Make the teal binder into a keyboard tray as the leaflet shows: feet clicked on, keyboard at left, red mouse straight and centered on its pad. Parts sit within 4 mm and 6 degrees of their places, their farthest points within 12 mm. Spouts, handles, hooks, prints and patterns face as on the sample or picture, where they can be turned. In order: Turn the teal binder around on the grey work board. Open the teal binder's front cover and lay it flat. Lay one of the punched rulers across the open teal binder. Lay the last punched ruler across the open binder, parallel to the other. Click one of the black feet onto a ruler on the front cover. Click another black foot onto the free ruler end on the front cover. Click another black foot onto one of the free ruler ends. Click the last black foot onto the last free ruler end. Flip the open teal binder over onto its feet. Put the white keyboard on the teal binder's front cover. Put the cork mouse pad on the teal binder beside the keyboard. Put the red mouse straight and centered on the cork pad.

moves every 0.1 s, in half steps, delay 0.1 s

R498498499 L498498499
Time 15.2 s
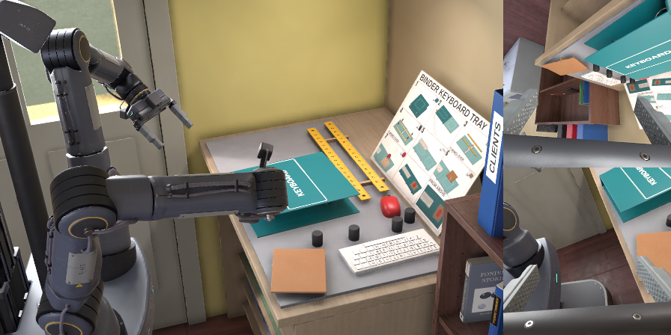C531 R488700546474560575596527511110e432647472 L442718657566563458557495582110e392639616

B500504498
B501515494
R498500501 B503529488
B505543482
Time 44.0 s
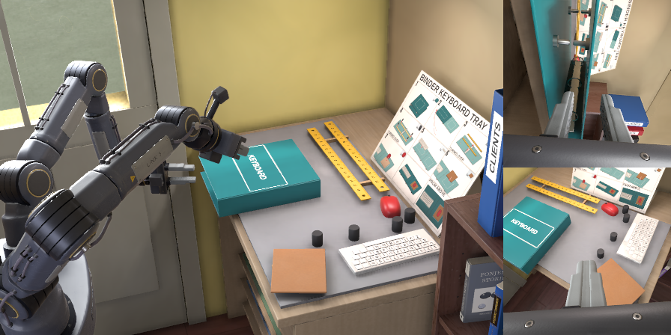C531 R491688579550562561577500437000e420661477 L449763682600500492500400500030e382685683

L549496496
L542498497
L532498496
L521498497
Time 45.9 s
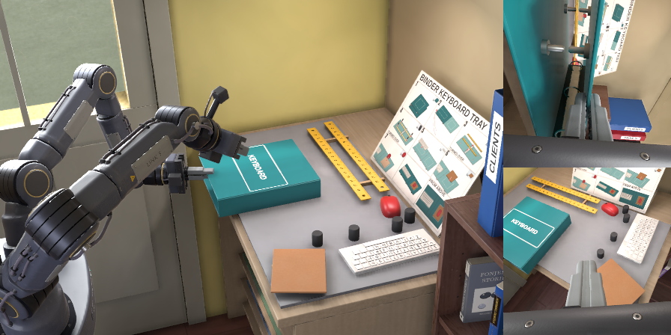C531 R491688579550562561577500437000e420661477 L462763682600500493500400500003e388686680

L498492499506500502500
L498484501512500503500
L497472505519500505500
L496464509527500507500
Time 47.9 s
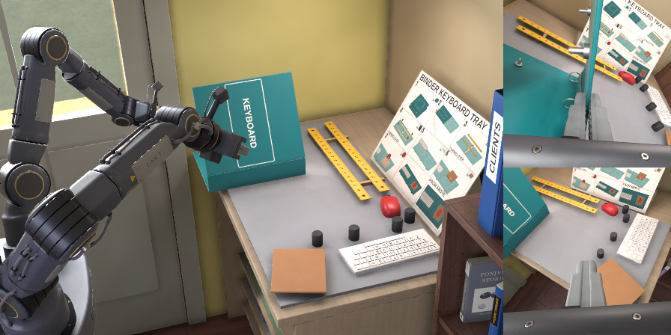C531 R491688579550562561577500437000e420661477 L458731695595531511524457413003e368651655

L516488440537502510500
L516494438537502510500
L517500436537502510500
L518506432537502510500
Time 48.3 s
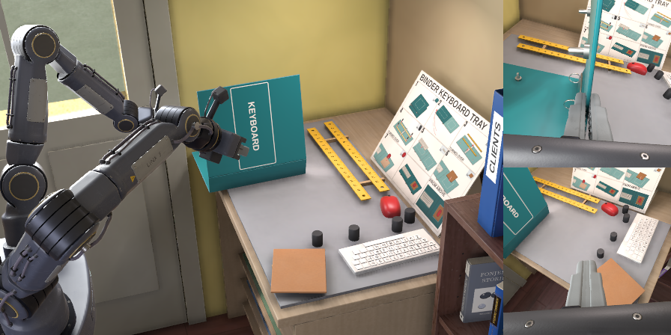C531 R491688579550562561577500437000e420661477 L461728684592533521527483405003e365647649

L518514432536504512500
L517520434536504512500e548496459
L516524438536502512500
L516526438536500512500
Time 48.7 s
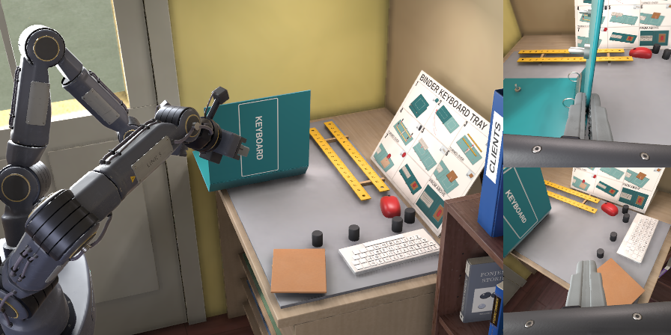C531 R491688579550562561577500437000e420661477 L466731668589533530527515405003e371645641

L516530440536500512500
R498498499 L515534444536500512500
L513538450534502511500
L512540455532502511500
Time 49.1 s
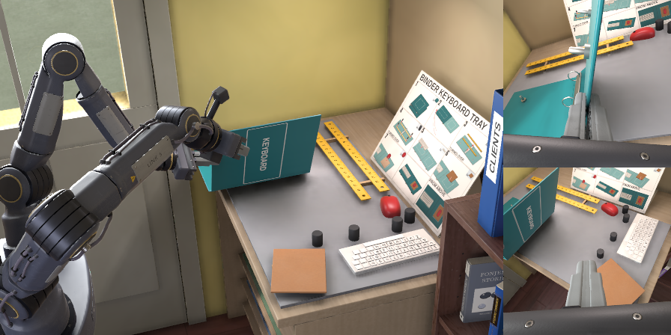C531 R491688579550562561577500437000e420661477 L469738655587530540525543413003e387647628

L508542463534502511500
L506544470534502511500
L505544481534502511500
L504546486534500511500
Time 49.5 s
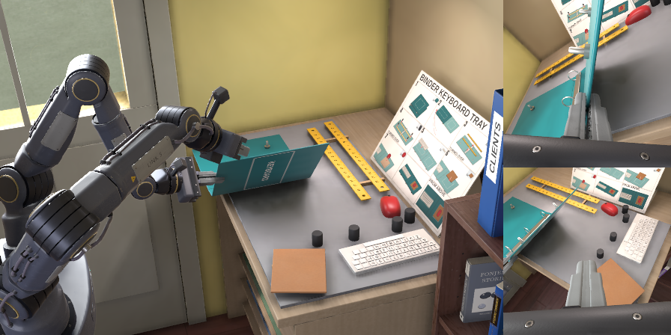C531 R491688578550562561577500437000e420661477 L471748648585525547520566428003e403656612

L500546492534500511500
L499546498536500512500
L498542501534500511500
L497540503534498511500
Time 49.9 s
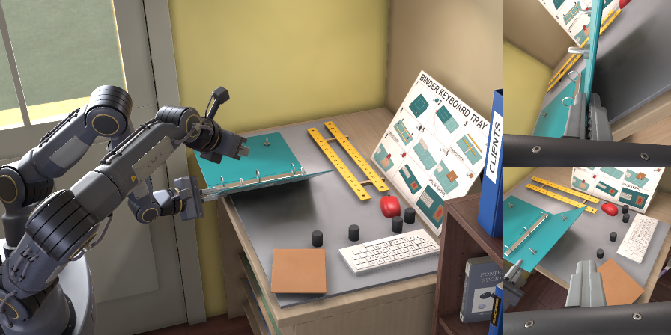C531 R491688578550562561577500437000e420661477 L472758646584518552514584448003e415669599

L497540503534498511500
L497544505536498512500
L497542505536498512500
L497542505534500511500
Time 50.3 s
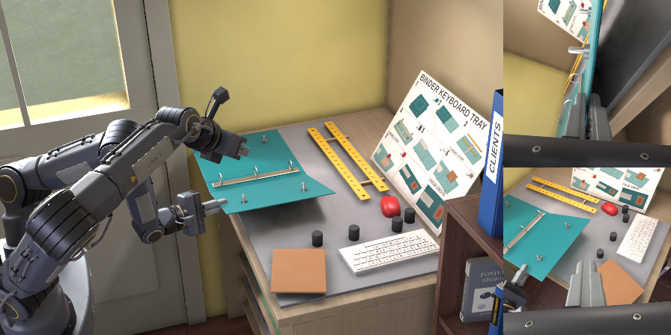C531 R491688578550562561577500437000e420661477 L472767647582509557508596473003e423686589

L498540501530500510500
L498536501529500509500
L498526499521500507500
L498516499514500504500
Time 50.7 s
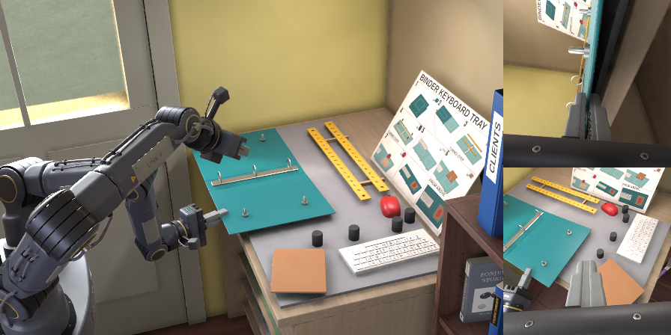C531 R491688578550562561577500437000e420661477 L471775647581502558501600495003e426702582

L498506499506500502500
hold
hold
L498500501502500499517
hold
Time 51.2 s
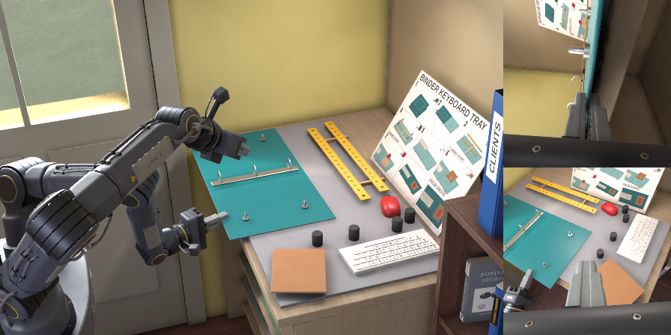C531 R491688578550562561577500437000e420661477 L472777647581500558500600499003e427706581

hold
hold
hold
hold
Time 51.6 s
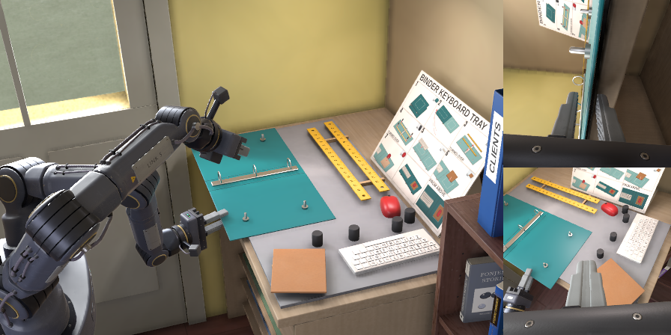C531 R491688578550562561577500437000e420661477 L472777647581499558501600501020e427707581

hold
L498498499
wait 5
L497498503
hold
hold
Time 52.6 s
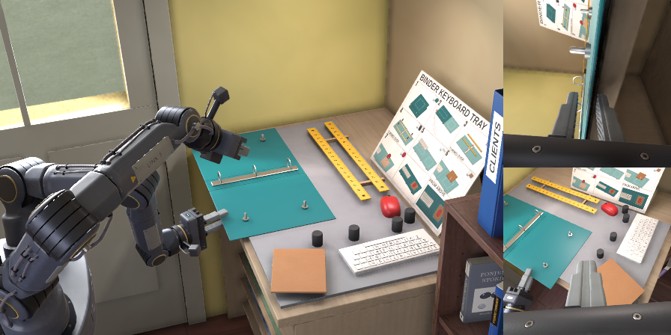C531 R491688578550562561577500437000e420661477 L471777648581499558501600501020e427707581

hold
L487500493
L475498483
L458486470
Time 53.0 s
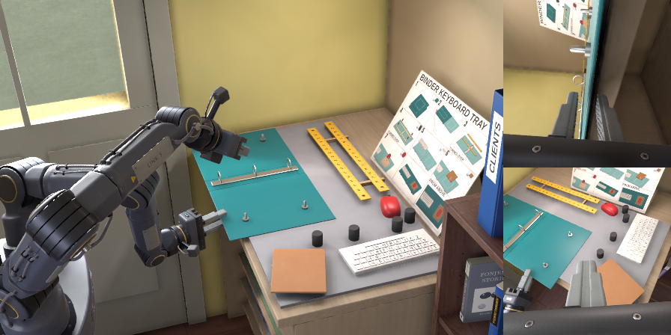C531 R491688578550562561577500437000e420661477 L471777647581499558501600501020e427707580

L449466466
L465432476
L486402492
L498396501500500500500
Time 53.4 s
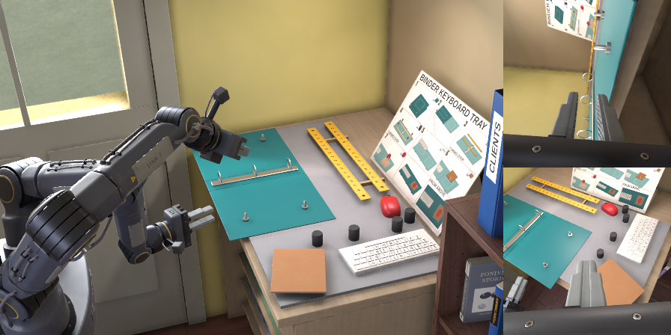C531 R491688578550562561577500437000e420661477 L462767641581499558501600501020e422699575

L498402501
L498430501
L498456501
L499480502
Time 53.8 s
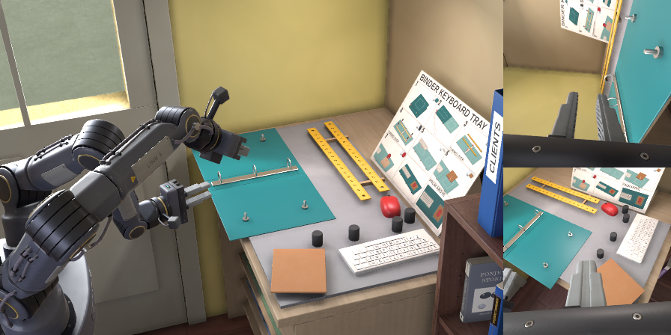C531 R491688578550562561577500437000e420661477 L462750641581500558500600500020e412679576

hold
hold
hold
B502501500
B509504500
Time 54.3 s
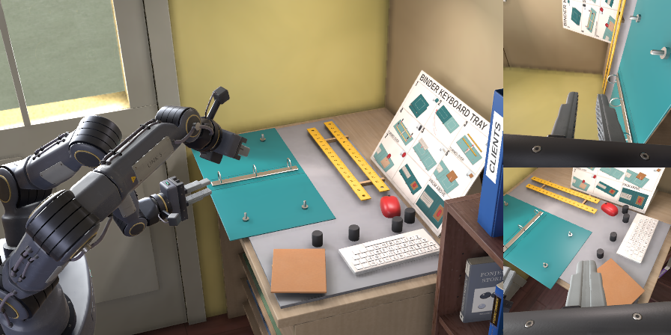C531 R491688578550562561577500437000e420661477 L462748641581499558500600501020e411676576

B518508500
B528512500
R501500504500500500500 B536516500
B544520499
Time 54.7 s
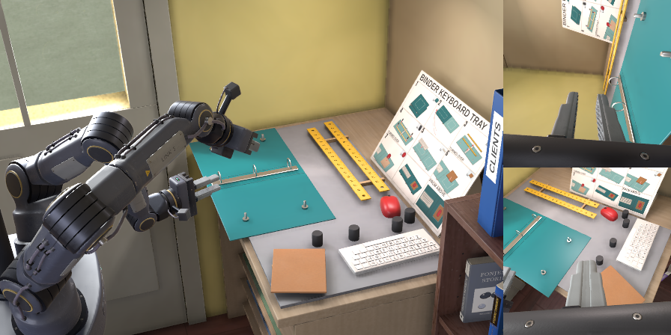C531 R498688584550562561577500437000e426661482 L470748647581499558501600501020e417676581

B551522499
B556524500
B560526500
B563528499
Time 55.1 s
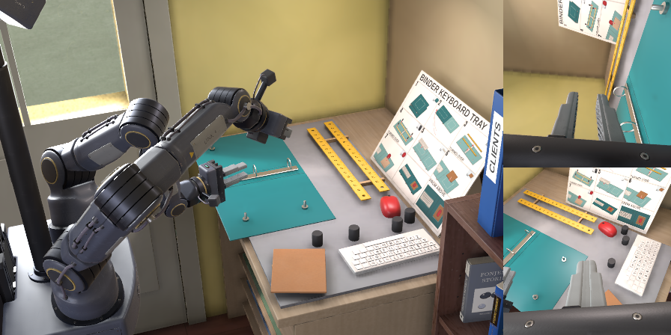C531 R517688600550562561577500437000e444661496 L489748662581499558500600501020e435676595

B563528499
B563528500
B560526500
B557525499
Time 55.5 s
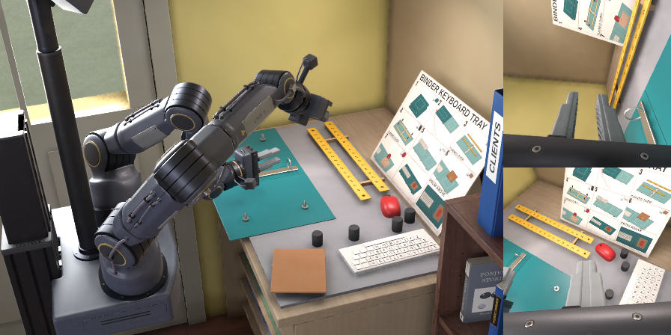C531 R537688616550562561577500436000e466661515 L509748679582499558500600500020e457676614

B552523499
B545520500
L494496498 B538517500
B528513500
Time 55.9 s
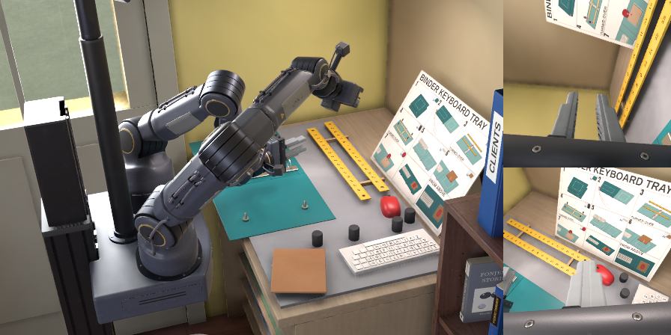C531 R556688632550562561577500436000e485661530 L528748694582499558500600501020e476676629

B519508500
B510504500
hold
hold
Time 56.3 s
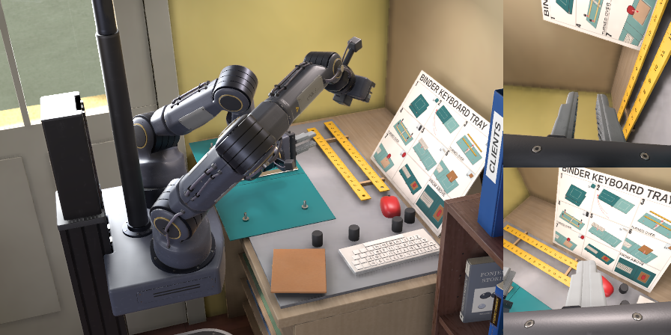C531 R564688638550562561577500436000e492661536 L535748700582499558500600501020e484676636

hold
hold
hold
hold
